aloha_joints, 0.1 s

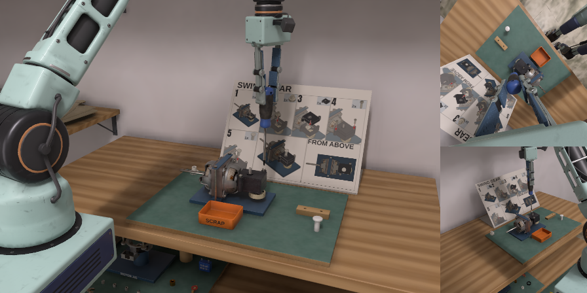R joints 14 38 -20 62 11 82 90, 564 -260 299, 0 -2 -100, -85 53 -1, 31. Torso joints 400. Base. Camera -453 -464 533, 90 29 -34, 30 -95 0
[0.251, 0.657, -0.356, 1.075, 0.196, 1.435, 1.566, 0.22, 0.400, 0.000, 0.000, 0.000]

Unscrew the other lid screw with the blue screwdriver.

[0.201, 0.677, -0.453, 1.074, 0.259, 1.448, 2.022, 0.01, 0.400, 0.000, 0.000, 0.000]
